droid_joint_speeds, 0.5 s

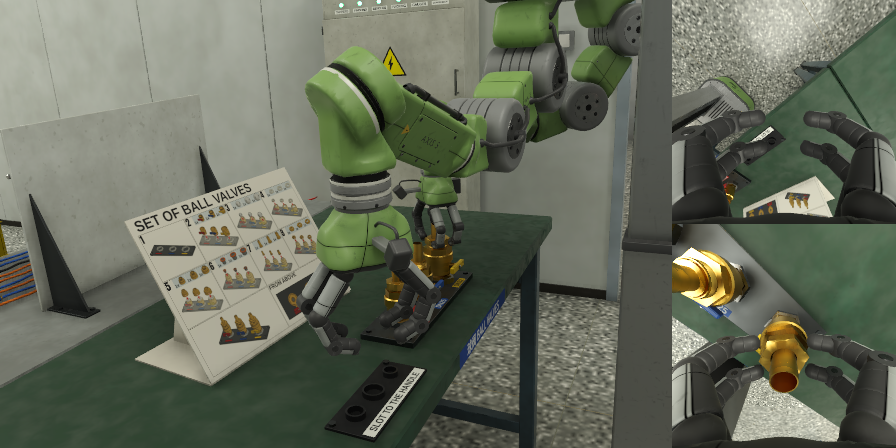R joints -40 -45 67 73 141 117 -134, 301 -12 95, 0 0 -100, 70 -72 0, 46, tips 18 -31 130, 18 31 131, -18 31 131, -18 -31 130. L joints 83 -4 62 54 120 148 -96, 133 642 220, 0 0 -100, 67 74 0, 37, tips 19 27 130, 18 -26 131, -18 -26 130, -18 26 131. Torso joints 847. Base. Camera -140 1168 532, 48 -83 -29, -87 -48 -8

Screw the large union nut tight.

[0.00, 0.00, 0.00, 0.00, -0.01, 0.01, 0.02, 0.74, 0.000, 0.014, 0.000, 0.000, -0.015, 0.000, 0.000, -0.015, 0.000, 0.000, 0.015, 0.000, 0.00, 0.00, 0.00, 0.00, 0.00, 0.00, 0.00, 0.71, 0.000, 0.000, 0.000, 0.000, 0.000, 0.000, 0.000, 0.000, 0.000, 0.000, 0.000, 0.000, 0.000, 0.000, 0.000, 0.000]
